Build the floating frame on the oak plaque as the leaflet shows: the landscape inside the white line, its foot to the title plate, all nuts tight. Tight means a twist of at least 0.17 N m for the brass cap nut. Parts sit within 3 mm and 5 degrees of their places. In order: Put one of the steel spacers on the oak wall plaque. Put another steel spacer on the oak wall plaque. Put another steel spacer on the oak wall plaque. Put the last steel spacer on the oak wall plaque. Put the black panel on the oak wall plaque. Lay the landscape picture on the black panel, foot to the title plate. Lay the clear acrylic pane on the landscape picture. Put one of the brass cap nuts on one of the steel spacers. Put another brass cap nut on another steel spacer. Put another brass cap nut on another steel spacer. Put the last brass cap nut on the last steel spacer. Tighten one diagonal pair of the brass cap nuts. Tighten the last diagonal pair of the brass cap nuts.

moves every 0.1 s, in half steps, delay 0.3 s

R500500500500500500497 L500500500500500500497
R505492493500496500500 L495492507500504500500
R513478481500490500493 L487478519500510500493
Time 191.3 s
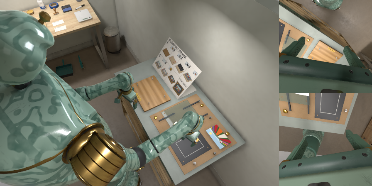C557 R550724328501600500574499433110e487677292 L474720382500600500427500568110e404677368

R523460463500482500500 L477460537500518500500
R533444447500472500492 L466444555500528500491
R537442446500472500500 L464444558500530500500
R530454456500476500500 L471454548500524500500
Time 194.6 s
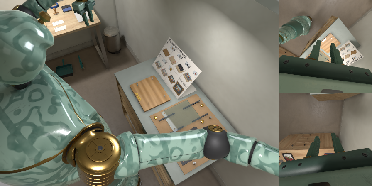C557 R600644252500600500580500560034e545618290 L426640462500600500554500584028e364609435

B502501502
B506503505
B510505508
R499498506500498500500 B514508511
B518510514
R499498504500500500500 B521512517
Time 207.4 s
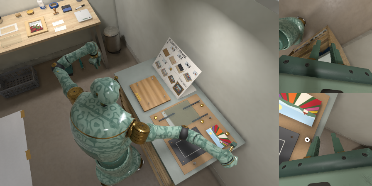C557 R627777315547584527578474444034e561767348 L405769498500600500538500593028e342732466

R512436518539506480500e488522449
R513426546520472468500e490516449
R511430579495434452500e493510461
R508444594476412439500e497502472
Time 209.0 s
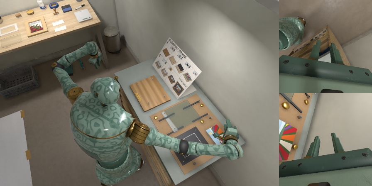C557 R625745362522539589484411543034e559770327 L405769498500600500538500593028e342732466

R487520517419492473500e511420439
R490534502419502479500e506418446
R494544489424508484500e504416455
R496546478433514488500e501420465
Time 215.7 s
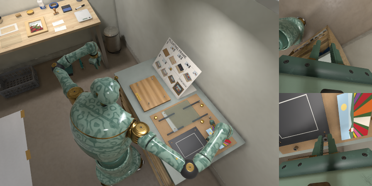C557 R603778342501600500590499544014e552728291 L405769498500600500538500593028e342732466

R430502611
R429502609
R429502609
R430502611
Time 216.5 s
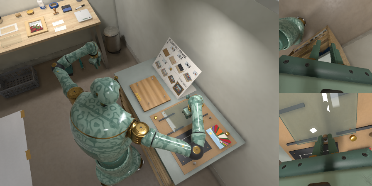C557 R576778386501600500590499544014e565734313 L405769498500600500538500593028e342732466

R431500609
R431500609500500502500
R432500611
R433500608
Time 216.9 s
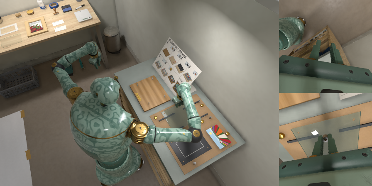C557 R560778412501600500590500544014e569737342 L405769498500600500538500593028e342732466

R431500609
R431500609
R432500611
R433502610
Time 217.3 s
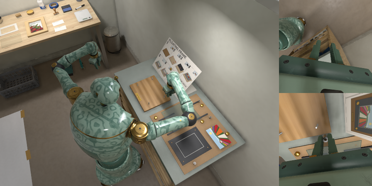C557 R546778436500600499590501544014e564736367 L405769498500600500538500593028e342732466

R433502608
R433500608e411504598
R438500603
R444502592
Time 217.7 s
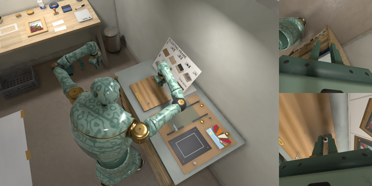C557 R531779459500600499590501544014e550735391 L405769498500600500538500593028e342732466

R460500569
R474500544
R490500522
hold
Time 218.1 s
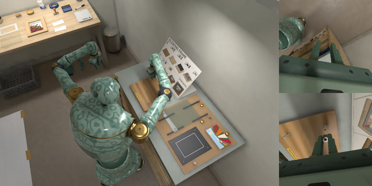C557 R519779478500600498590501544014e529734408 L405769498500600500538500593028e342732466

hold
hold
hold
hold
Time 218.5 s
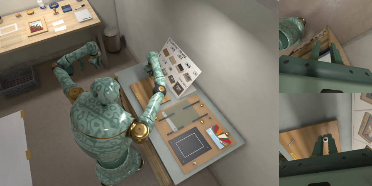C557 R518779481500600500590500544014e525734410 L405769498500600500538500593028e342732466

R507502495
R512504490
R512508490
R507510493
hold
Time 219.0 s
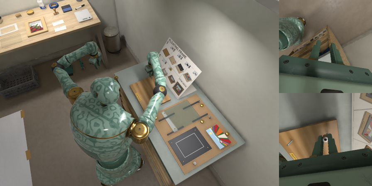C557 R519779480500600500590500544014e527735409 L405769498500600500538500593028e342732466

hold
R500498498
hold
hold
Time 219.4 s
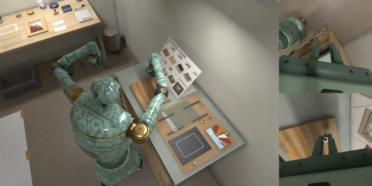C557 R520781479500600500590500544014e528736408 L405769498500600500538500593028e342732466

R500500498
R500502498
R500506498
R500508500
R500508500
R500508498
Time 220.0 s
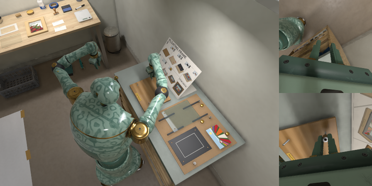C557 R520782479500600500590500544014e529736408 L405769498500600500538500593028e342732466

R500510498
R500510498
R498510500
R500508500
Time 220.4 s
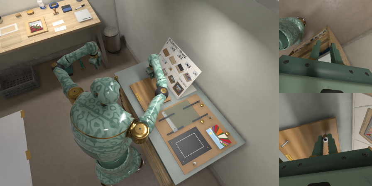C557 R520783479500600500590500544014e529737408 L405769498500600500538500593028e342732466

R500508498
R500508498
R500510498
R500510498
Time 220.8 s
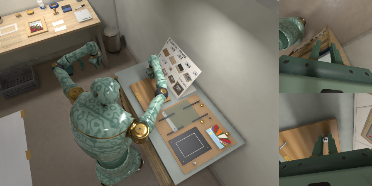C557 R520786479500600500590500544014e529739408 L405769498500600500538500593028e342732466

R500510498
R500508500
R500508500
R500510500
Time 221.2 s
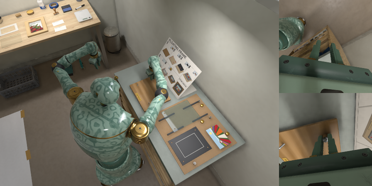C557 R520788479500600500590500544014e529740408 L405769498500600500538500593028e342732466

R500510498
R500514498
R500500500
hold
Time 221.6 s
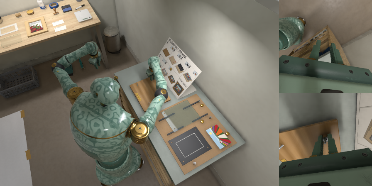C557 R520789479500600500590500544014e528741408 L405769498500600500538500593028e342732466

hold
hold
hold
hold
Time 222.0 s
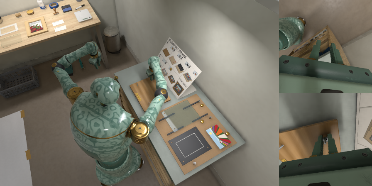C557 R520789479500600500590500544014e528741408 L405769498500600500538500593028e342732466

R500500498500500500520
hold
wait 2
R500488498
R500470498
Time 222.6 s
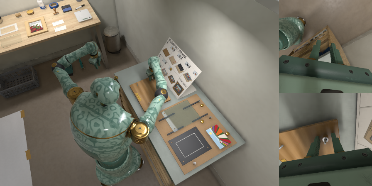C557 R520790479500600500590500544034e528741408 L405769498500600500538500593028e342732466

R504452489
R512442469
R528448442
R542472411
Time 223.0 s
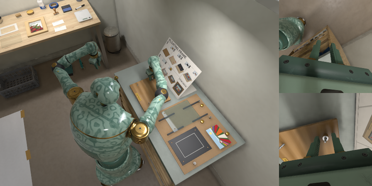C557 R520787479500600500590500544034e529739408 L405769498500600500538500593028e342732466

R550492389
R554500380
R554500380
R552500380
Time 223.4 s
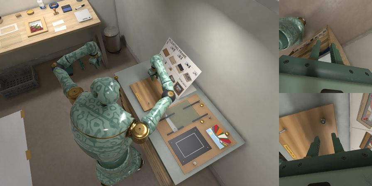C557 R527777465500600501590499544034e548736393 L405769498500600500538500593028e342732466

R552500378
R554500378
R552500380
R552500380
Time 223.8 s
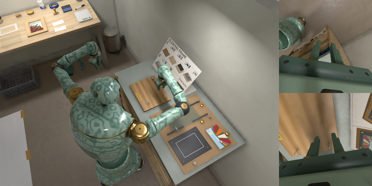C557 R538777441500600501590499544034e563736370 L405769498500600500538500593028e342732466

R552500380
R552500380
R552500380
R553500382
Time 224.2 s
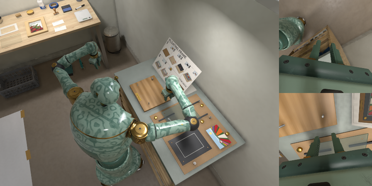C557 R549777416500600501590499544034e569736343 L405769498500600500538500593028e342732466

R552500380
R551500380
R548500379
R544500378
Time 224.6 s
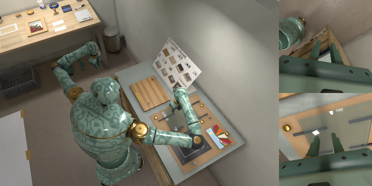C557 R559777394500600501590500544034e568735323 L405769498500600500538500593028e342732466

R537498375
R531498376500500500500
R527500375
R523500374e416490422
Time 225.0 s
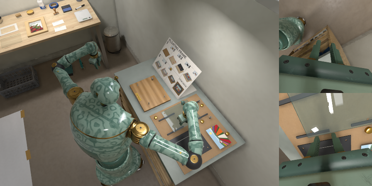C557 R570778366500600500590500544034e554728292 L405769498500600500538500593028e342732466

R519500374e416500433
R519506374e420508444
R518512381500500498500e429514457
R516518391e438520465
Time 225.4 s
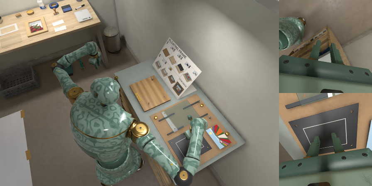C557 R575778339500600500590500544034e536726275 L405769498500600500538500593028e342732466

R513520408e453520476
R510518433
R507512460
R503504485
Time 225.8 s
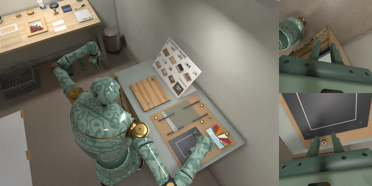C557 R579781315500600501590500544034e522730267 L405769498500600500538500593028e342732466

R501500496
hold
hold
R498514502
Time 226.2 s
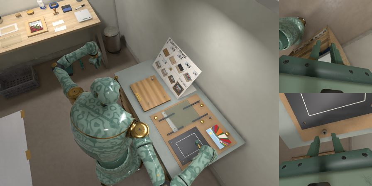C557 R580783307500600500590500544034e520731266 L405769498500600500538500593028e342732466

R494528503
R494538503
R496540501e496526499
R498532500
R500522500
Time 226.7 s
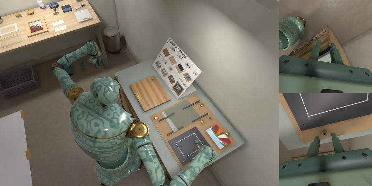C557 R579787308500600500590500544034e520733266 L405769498500600500538500593028e342732466

hold
R500502498
hold
R500500500500500500466
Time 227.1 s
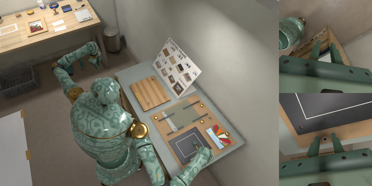C557 R579793308500600500590500544034e520736266 L405769498500600500538500593028e342732466

R500500500
hold
hold
hold
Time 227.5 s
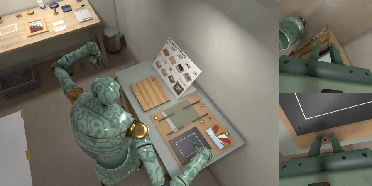C557 R579793308500600500590500544014e520736266 L405769498500600500538500593028e342732466

hold
R500478500
R499454504
R496432523e511466504
R493424548e524462510
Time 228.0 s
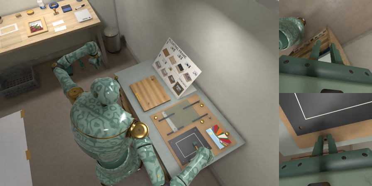C557 R579792308500600500590500544014e520735266 L405769498500600500538500593028e342733466

R487444584e545464522
R483474613e563472533
R482494630e580486548
R480498632e586494557
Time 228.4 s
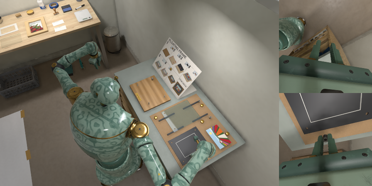C557 R578778318501600500590499544014e525727269 L405769498500600500538500593028e342732466

R478500630e588502569
R478502630e588510579
R472502630
R465500629
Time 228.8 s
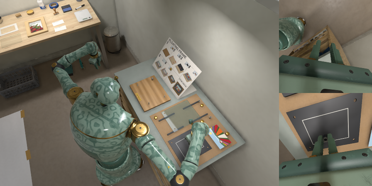C557 R574777345501600500590500544014e542725280 L405769498500600500538500593028e342732466

R457500626
R450500622500500502500
R443500617
R436500614
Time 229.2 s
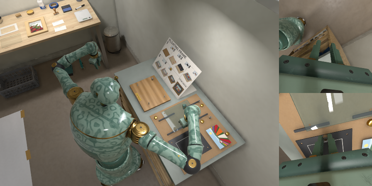C557 R567777372501600500590499544014e559730301 L405769498500600500538500593028e342732466

R428500612e529518629
R421500607
R415498600
R410498594500500500500
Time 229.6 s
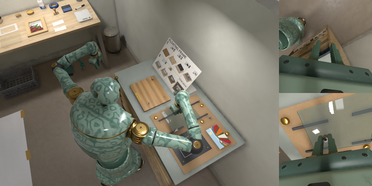C557 R556778394500600500590500544014e567736321 L405769498500600500538500593028e342732466

R408500593
R408500593
R408500593
R408500593e451500617
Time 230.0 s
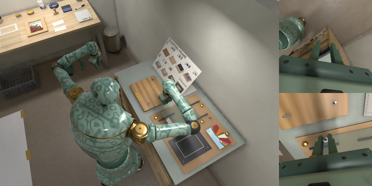C557 R538778415500600499590500544014e569737348 L405769498500600500538500593028e342732466

R405500591e440504613
R405500591
R408500593
R410500593
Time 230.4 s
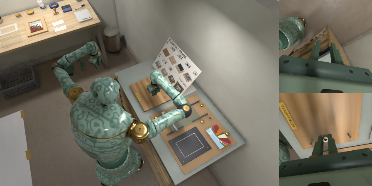C557 R518778435500600499590500544014e561736375 L405769498500600500538500593028e342732466

R413500588e412502582
R423500578e413506567
R442500560
R463498540
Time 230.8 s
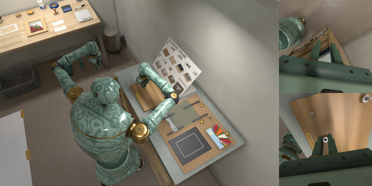C557 R496778457500600499590501544014e539735401 L405769498500600500538500593028e342732466

R483500519
hold
hold
hold
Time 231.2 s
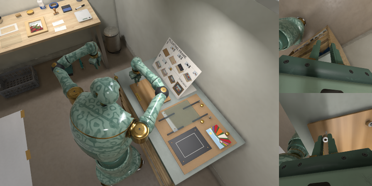C557 R487778466500600499590500544014e528735408 L405769498500600500538500593028e342732466

hold
hold
R505508493
R510516486
R508514488
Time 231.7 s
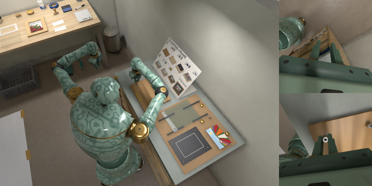C557 R487778466500600500590500544014e528735408 L405769498500600500538500593028e342732466

hold
hold
hold
R500498498
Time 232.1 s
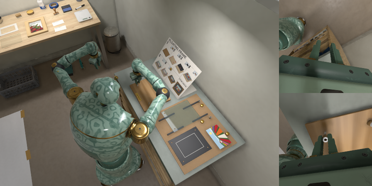C557 R488780464500600500590500544014e531737407 L405769498500600500538500593028e342732466

hold
R500500498
R500502498
R500506498
R500508498
R500508498
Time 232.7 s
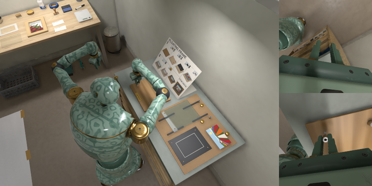C557 R488781464500600500590500544014e531737407 L405769498500600500538500593028e342732466

R500510498
R500510498
R500510498
R500508500
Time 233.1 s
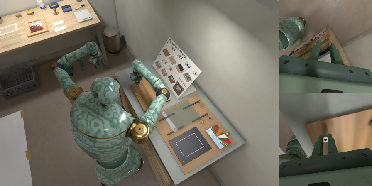C557 R488782464500600500590500544014e531738406 L405769498500600500538500593028e342732466

R500508500
R500510498
R500510498
R500510498
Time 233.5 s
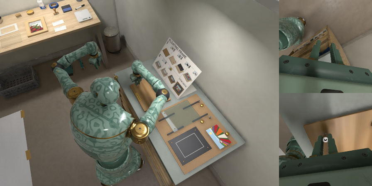C557 R488785464500600500590500544014e531740406 L405769498500600500538500593028e342732466

R500508500
R500508500
R500508498
R500510498
